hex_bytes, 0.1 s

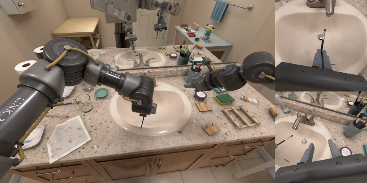R 278 409 481, -28 69 67, 80 -22 56, 45. L 45 530 402, 13 84 53, 97 0 -23, 5. Base. Head -5 44. Camera 1463, 0 70 71, 100 0 0

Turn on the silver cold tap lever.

84980C89783B827711963800800800800800800FFF800800800800800
